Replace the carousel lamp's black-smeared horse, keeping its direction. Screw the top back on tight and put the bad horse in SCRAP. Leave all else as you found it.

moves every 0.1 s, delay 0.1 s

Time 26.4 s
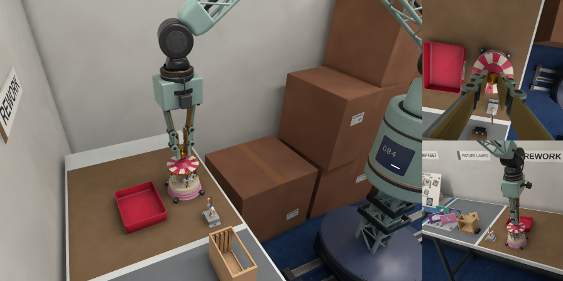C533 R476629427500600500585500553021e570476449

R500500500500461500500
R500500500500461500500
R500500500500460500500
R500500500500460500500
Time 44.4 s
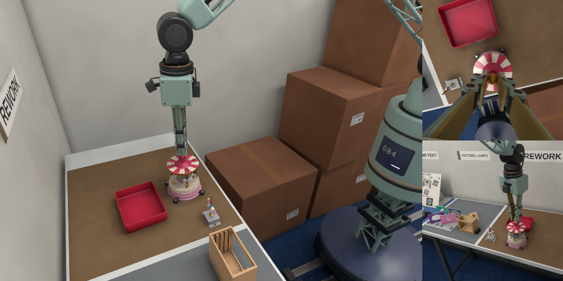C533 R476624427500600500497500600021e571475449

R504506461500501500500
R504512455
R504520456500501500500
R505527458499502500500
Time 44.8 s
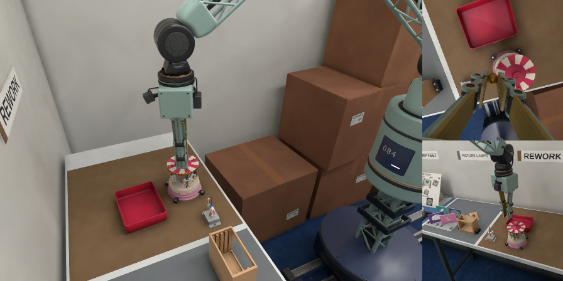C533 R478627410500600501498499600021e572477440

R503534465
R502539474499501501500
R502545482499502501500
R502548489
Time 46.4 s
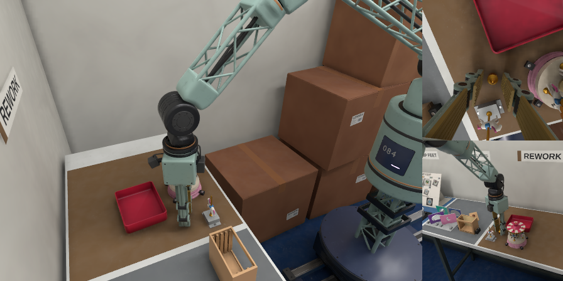C533 R479664394500600500502500600042e561501425

hold
R500493500
R500484500
R500469500500500501500
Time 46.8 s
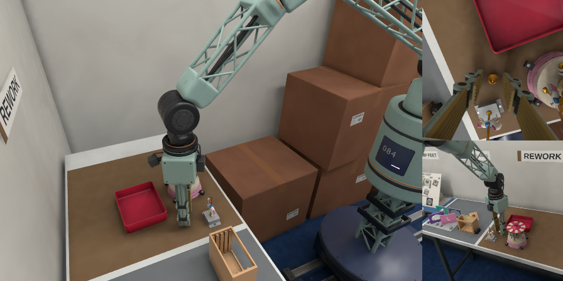C533 R479662394500600500502500600042e562500425

R500460501501501502500
R499454506503504507500
R499457513505507512500
R499464519505508515500
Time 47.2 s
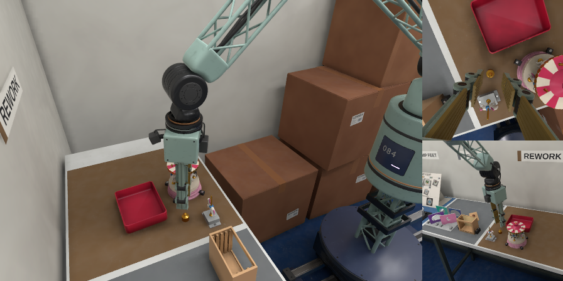C533 R479645396492600502506498600042e569487427

R498471523505508516500
R497478525505508515500
R498481524505507514500
R498485523505506513500
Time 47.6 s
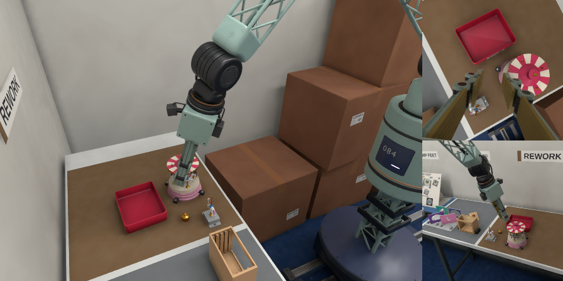C533 R478631407468594511520496598042e583468430

R498488522504506512500
R498490520503505511500
R498490520503505510500
R498491521503505510500
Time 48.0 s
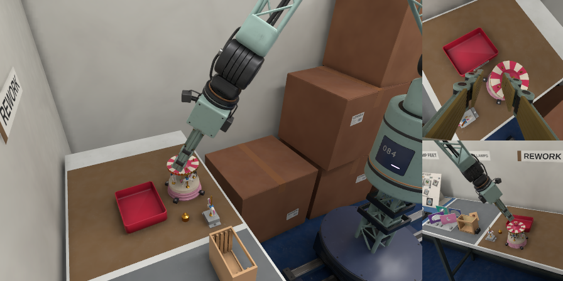C533 R478627415455588516527497596042e586464431

R498491522502505510500
R498493523502504510500
R498497522502503508500
R499504514501502506500
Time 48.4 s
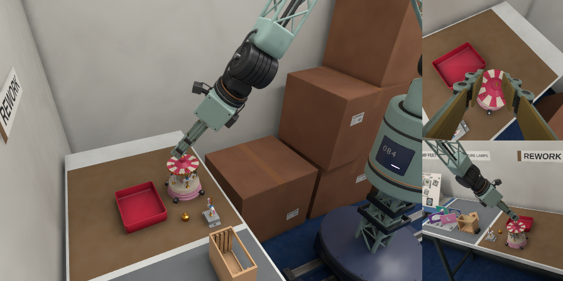C533 R477623425444580520533499594042e589461433

R499508505
R500507500501501501500
hold
hold
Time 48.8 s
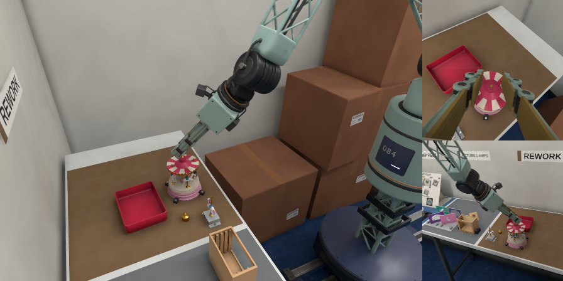C533 R476626427441578522535500594042e587462433

hold
R500506500
R501513500
R500516500
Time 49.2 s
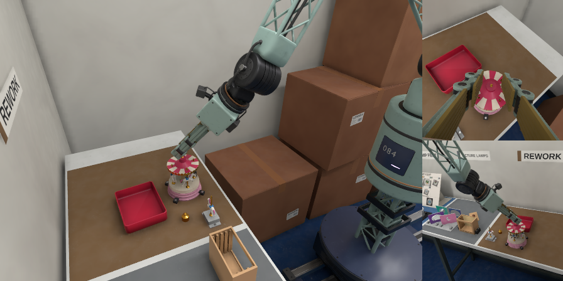C533 R477627427441578522535500594042e587463433

R500513500
R500508500
hold
hold
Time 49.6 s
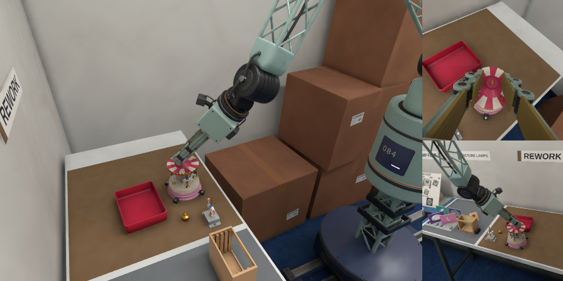C533 R477632427441578522535500594042e584466431

R500500500500500500469
R500500500
hold
hold
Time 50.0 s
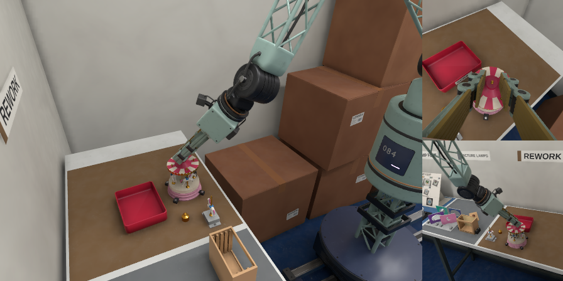C533 R477632427441578522535500594024e584466431

hold
hold
hold
hold
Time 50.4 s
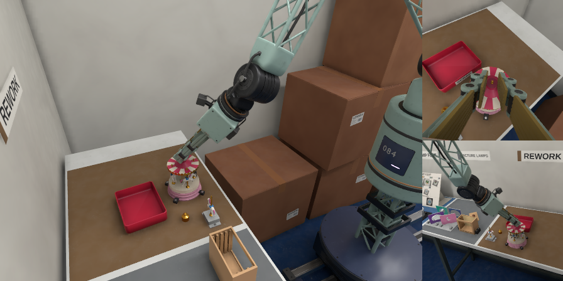C533 R477632427441578522535500594022e584466431

R500493500
R500484500
R501470500
R499462503
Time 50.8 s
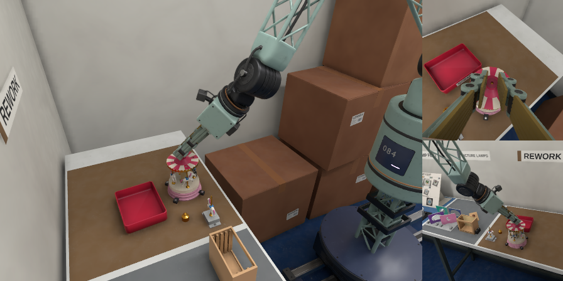C533 R477627427441577522535500594022e586464432

R492469517500502499500
R482484533500503499500
R476503542500503500500
R476513544500504501500
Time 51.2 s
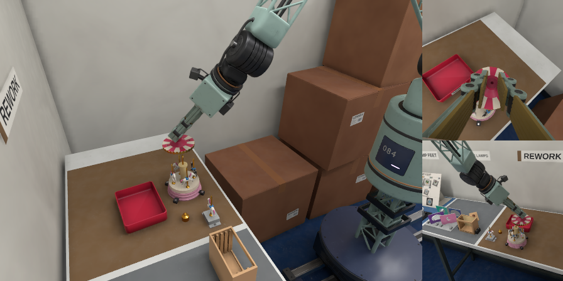C533 R471617437443578524537499593022e590457439

R478523543500505502500
R479529540501505502500
R482536534501504501500
R486543527501504501500
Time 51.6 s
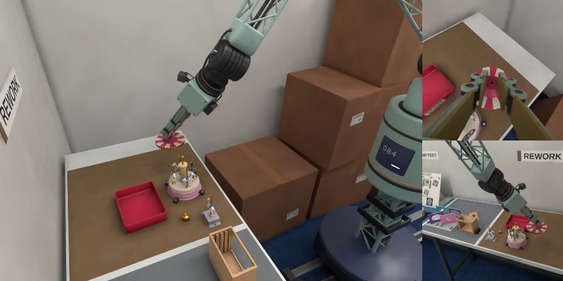C533 R462627455444578527543500590022e580465448

R490548519501504501500
R494550512501504502500
R497546505
R499538501500501501500
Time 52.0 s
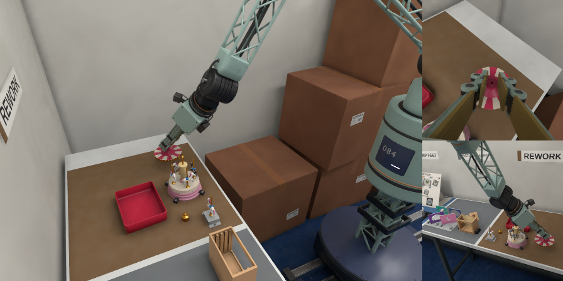C533 R458650463445578531549500587022e565484449

R500526499
R501516499
R501507499
hold
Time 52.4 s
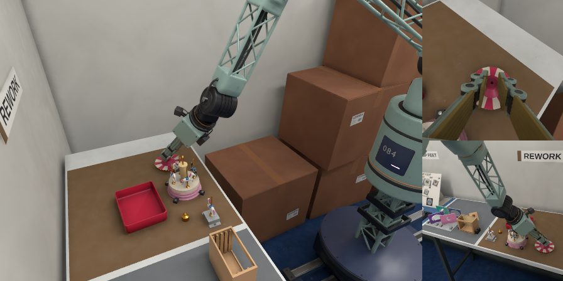C533 R458658462445578531549500587022e561489448

hold
hold
R500500500500500500520
hold
hold
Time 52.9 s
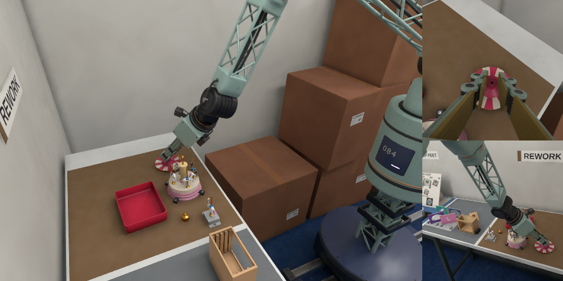C533 R458658462445578531549500587023e561490448

hold
hold
hold
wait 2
R500494500
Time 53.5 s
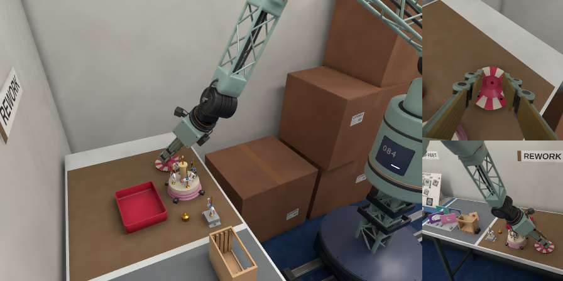C533 R458658462445578531549500587043e561490448

R501485500500500500475
R502470499500499500500
R504459496500496499500
R511456487500492499500
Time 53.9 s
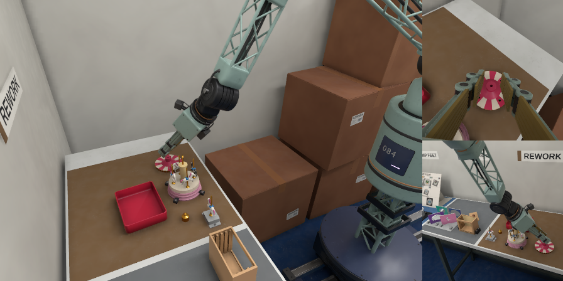C533 R459646462444578530547500588024e567480449

R519461478499489498500
R527470469499487498500
R531477464500486499500
R534484462500486499500
